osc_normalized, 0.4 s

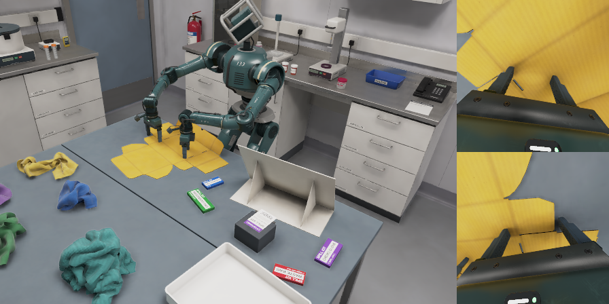R 548 -157 18, -1 5 -100, 8 -100 -5, 100. L 493 80 15, 1 -1 -100, -70 -71 0, 75. Base. Camera 1399 1440 1028, -56 -64 -53, -76 64 4

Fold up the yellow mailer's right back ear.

[-0.005, 0.059, -0.032, 0.000, -0.062, 0.008, -0.81, 0.000, 0.000, 0.000, 0.000, 0.000, 0.000, -0.36, 0.000, 0.000, 0.000]
